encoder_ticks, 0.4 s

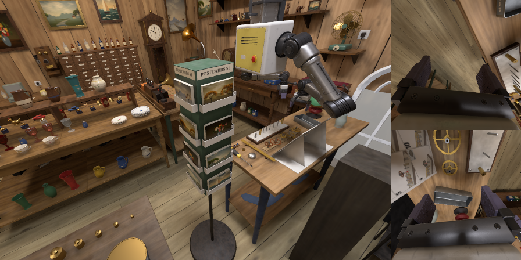R joints 14 45 -59 132 32 -92 49, 272 -169 233, 7 7 -99, -33 94 4, 94. L joints 29 29 -56 101 -140 90 19, 433 135 196, 4 -5 -100, -57 -82 2, 94. Torso joints 586. Base. Camera -806 -933 787, 27 80 -53, 93 -37 -8
2209,2558,1374,3553,2408,1004,2607,94,2376,2382,1406,3196,454,3067,2262,94,586,0,0,2048

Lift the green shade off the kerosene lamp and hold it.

2260,2573,1357,3516,2239,1186,2454,94,2375,2344,1449,3145,427,2827,2194,94,586,0,0,2048
